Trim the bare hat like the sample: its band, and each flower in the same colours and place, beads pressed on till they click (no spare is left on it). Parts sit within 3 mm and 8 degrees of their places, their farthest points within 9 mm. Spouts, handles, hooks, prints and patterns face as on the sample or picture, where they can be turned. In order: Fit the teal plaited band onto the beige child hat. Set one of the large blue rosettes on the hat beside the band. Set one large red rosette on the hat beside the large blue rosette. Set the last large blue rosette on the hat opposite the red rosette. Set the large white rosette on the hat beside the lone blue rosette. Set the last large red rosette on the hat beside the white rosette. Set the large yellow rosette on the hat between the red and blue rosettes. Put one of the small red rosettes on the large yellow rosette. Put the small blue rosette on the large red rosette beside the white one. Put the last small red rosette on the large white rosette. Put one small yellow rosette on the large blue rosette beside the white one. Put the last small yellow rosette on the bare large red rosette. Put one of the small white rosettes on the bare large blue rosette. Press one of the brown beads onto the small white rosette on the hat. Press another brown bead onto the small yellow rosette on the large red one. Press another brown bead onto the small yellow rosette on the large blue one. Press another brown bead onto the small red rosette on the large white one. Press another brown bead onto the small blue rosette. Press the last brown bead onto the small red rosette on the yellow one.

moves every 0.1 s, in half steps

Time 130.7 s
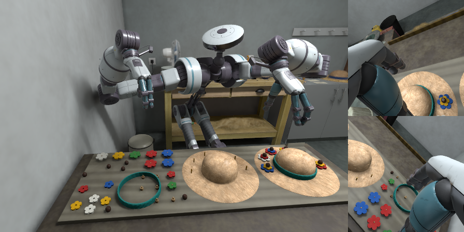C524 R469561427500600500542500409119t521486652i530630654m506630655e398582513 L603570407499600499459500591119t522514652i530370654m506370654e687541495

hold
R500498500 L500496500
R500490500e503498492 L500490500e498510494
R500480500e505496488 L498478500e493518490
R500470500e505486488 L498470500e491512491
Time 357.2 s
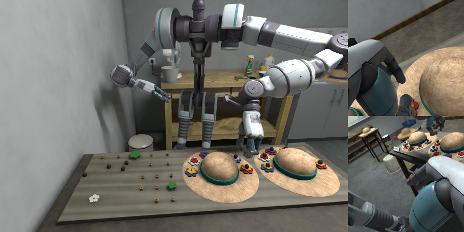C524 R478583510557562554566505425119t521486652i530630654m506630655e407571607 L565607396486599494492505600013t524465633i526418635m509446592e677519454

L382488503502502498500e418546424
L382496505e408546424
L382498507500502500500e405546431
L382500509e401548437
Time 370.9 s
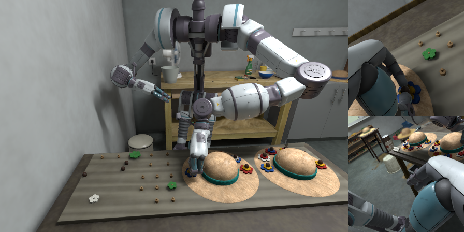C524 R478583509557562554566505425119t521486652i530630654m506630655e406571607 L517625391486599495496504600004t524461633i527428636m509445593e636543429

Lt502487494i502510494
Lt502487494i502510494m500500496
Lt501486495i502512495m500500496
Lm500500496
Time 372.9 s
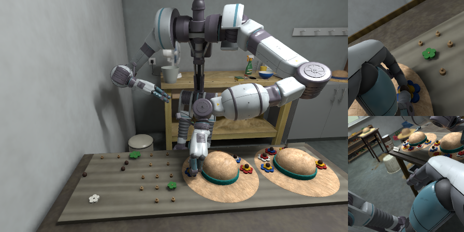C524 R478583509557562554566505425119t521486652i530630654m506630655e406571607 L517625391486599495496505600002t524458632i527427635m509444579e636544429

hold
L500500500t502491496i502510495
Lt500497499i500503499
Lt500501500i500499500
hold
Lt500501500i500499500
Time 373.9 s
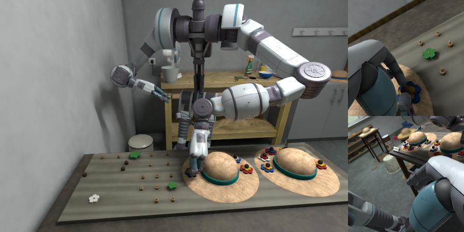C524 R478583509557562554566505425119t521486652i530630654m506630655e406571607 L517625391486599495496504600010t524463633i526423635m509445579e636544429

Lt500502500m500502509
L500498500t500499500i500499500m500500508
L504484502m500499506
L514470503e516480497
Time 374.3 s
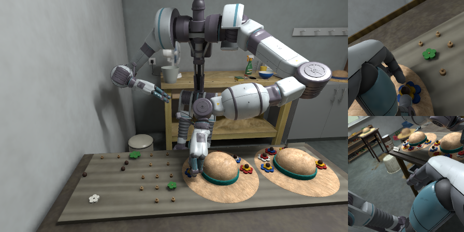C524 R478583509557562554566505425119t521486652i530630654m506630655e406571607 L517625391486599495496504600013t524466633i526418635m509446590e636543429

L528472504e530474502
L538484505
L526494504
hold
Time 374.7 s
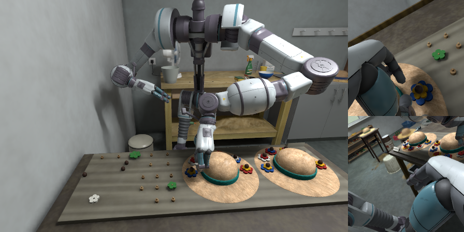C524 R478583509557562554566505425119t521486652i530630654m506630655e406571607 L523620392486599495496505600013t524465633i526418635m509445592e642539431

hold
hold
L500500500
hold
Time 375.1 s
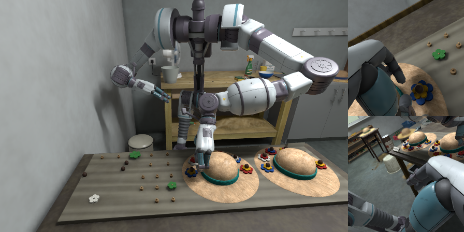C524 R478583509557562554566505425119t521486652i530630654m506630655e406571607 L522620392486599495496505600013t524465633i526418635m509445592e642539431

L502500502500502500500
L502500502
hold
hold
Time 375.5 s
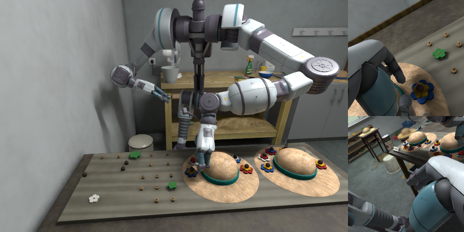C524 R478583509557562554566505425119t521486652i530630654m506630655e406571607 L523620392486599495497505600013t524465633i526418635m509445592e643539431

L500498500
L500482500
L494466500
L470462498500504500500
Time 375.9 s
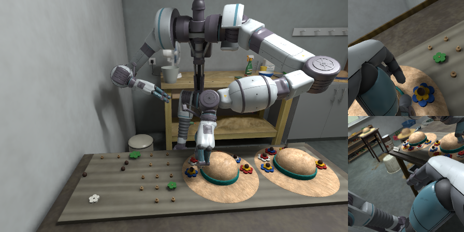C524 R478583509557562554566505425119t521486652i530630654m506630655e406571607 L523616392486599495497505600013t524465633i526418635m509445592e643538430

L440470498500508500500e454496473
L412482496500512498500e427504465
L395492496500512498500e413510464
L390500498502512500500e407516467
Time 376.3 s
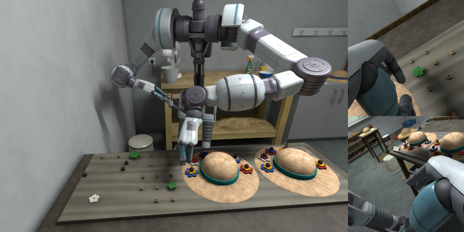C524 R478583509557562554566505425119t521486652i530630654m506630655e406571607 L504612391486599496505504600013t524465633i526418635m509445592e630538424

L390500498500512500500e408516471
L392498498500514500500e406514475
L389496496498514502500e406508479
L390502498500512502500e407508483
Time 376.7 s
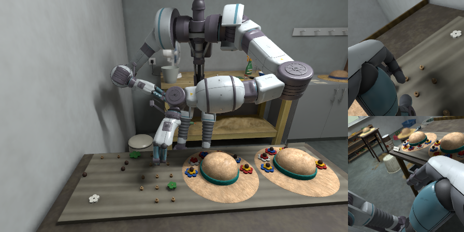C524 R478583509557562554566505425119t521486652i530630654m506630655e406571606 L481612391486599498514504599013t524465633i526418635m509445592e611541419

L390502498500512500500e405508487
L392500498500512500500e405506491
L391498496498512502500e405502495
L392500498498512502500e406502497
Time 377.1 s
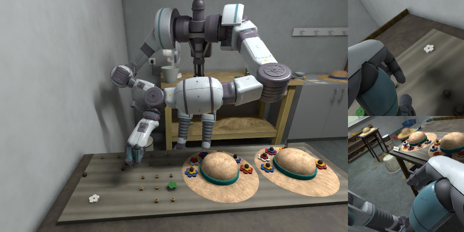C524 R478583509557562554566505425119t521486652i530630654m506630655e406571607 L459612390486599500523504597013t524465633i526418635m509445592e591542417

L390500498498512502500e404502501
L392502498500512500500e404500505
L389500496500514502500e404496509
L391504496498512502500e403498513
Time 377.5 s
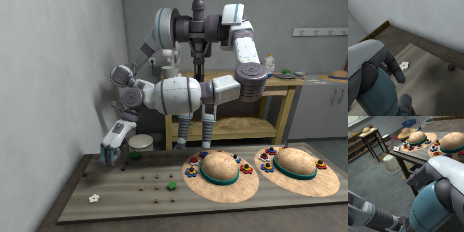C524 R478583509557562554566505425119t521486652i530630654m506630655e406571607 L439612390486599501530503595013t524465633i526418635m509445592e571541417

L391512496498512502500e401502519
L396524498498512502500e402506527
L403536495498512502500e408510533
L430552497498510502500e430518533
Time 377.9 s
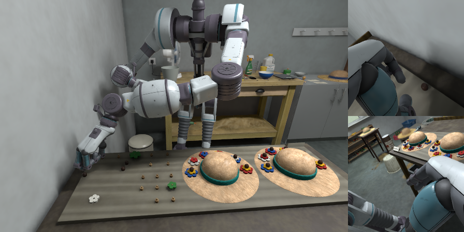C524 R478583509557562554566505425119t521486652i530630654m506630655e406571607 L416618389486599502539503592013t524465633i526418635m509445592e551542422

L458560499500508502500e454526527
L484540497
L498516498
hold
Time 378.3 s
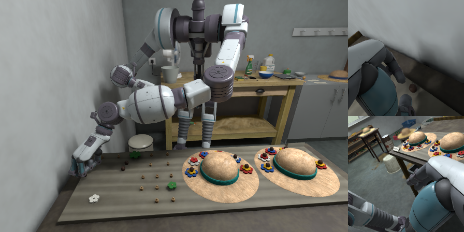C524 R478583509557562554566505425119t521486652i530630654m506630655e406571607 L412624389486599503542503591013t524465633i526418635m509445592e544545426

hold
hold
L500502500
L500502500
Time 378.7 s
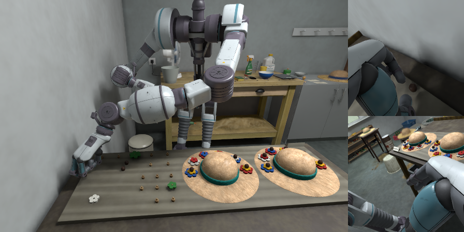C524 R478583509557562554566505425119t521486652i530630654m506630655e406571607 L412625389486599503542504591013t524465633i526418635m509445592e545545426

L498502498
L498502498
hold
hold
hold
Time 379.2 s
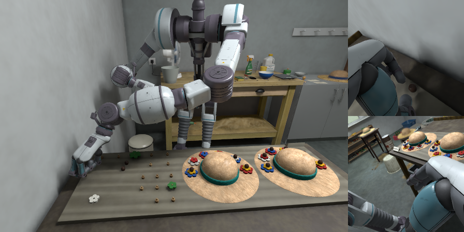C524 R478583509557562554566505425119t521486652i530630654m506630655e406571607 L412625389486599503542504591013t524465633i526418635m509445592e544545426

L492500499
L482500497
L478504498
L482508499
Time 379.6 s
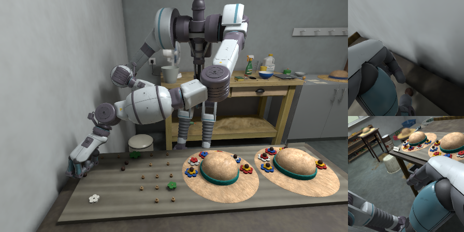C524 R478583509557562554566505425119t521486652i530630654m506630655e406571607 L409625389486599503542503591013t524465633i526418635m509445592e541545428

L492514499
L496518498
L500520500
L500520500
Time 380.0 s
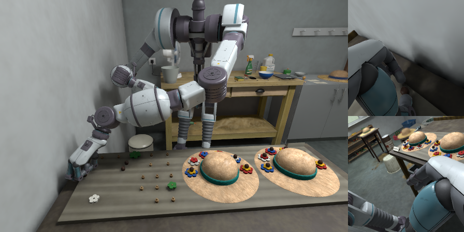C524 R478583509557562554566505425119t521486652i530630654m506630655e406571607 L408629389486599503542503591013t524465633i526418635m509445592e539547429

hold
L500506500
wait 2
Lt500499500i500501500
Lt500496501i500504501
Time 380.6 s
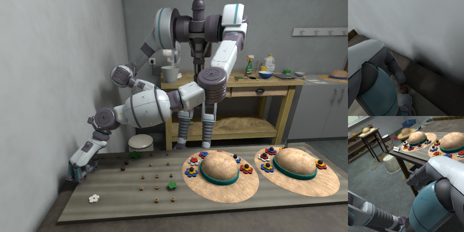C524 R478583509557562554566505425119t521486652i530630654m506630655e406571607 L408630389486599503542504591013t524465633i526418635m509445592e539548430

hold
Lt500496500i500505500
Li501505500
Li501505500
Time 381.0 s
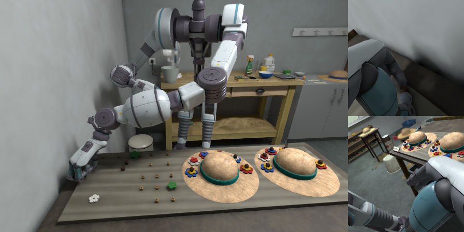C524 R478583509557562554566505425119t521486652i530630654m506630655e406571607 L408630389486599503542503591007t524461633i526424635m509445592e539548430

Lt500498500i501505500
Lt500497500i500505500
Lt500499500i500502499
Lt501494497i501506496m500500497
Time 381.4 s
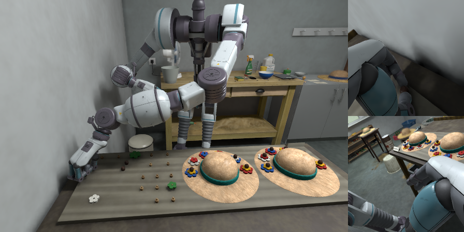C524 R478583509557562554566505425119t521486652i530630654m506630655e406571607 L408630389486599503542504591004t524461633i527428636m509445592e539548430

Lt501489494i502511493m500501496
Lt502487494
Lt502487495i503513494m500500496
Lt501491497i502510496m500500496
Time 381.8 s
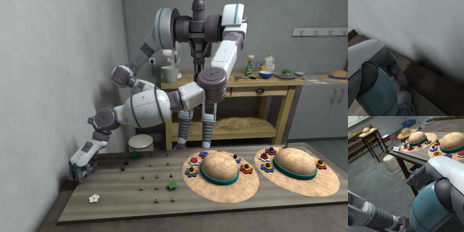C524 R478583509557562554566505425119t521486652i530630654m506630655e406571607 L408630389486599503542504591002t524460632i528428635m509446587e539548430

L500498500t500495499i501506498m500500496
L500482500m500500496e503486492
L504464502m500500496e511478483
L524452504498502500500t501494498i501506497m500500496
